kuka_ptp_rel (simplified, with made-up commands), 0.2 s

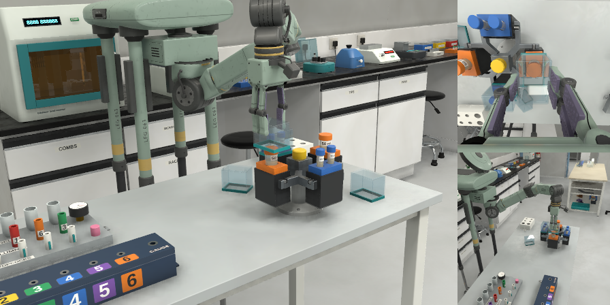R joints -25 117 85 70 66 104 -50, 778 -134 1026, -1 2 -100, 1 -100 -2, 47. Torso joints 590. Base. Camera 1645 -843 1302, -79 54 -29, 57 82 -4

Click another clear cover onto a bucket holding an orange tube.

PTP_REL {A1 2.30, A2 -0.92, A3 2.31, A4 -1.22, A5 0.98, A6 0.92, A7 0.03}
GRIP(34.9)
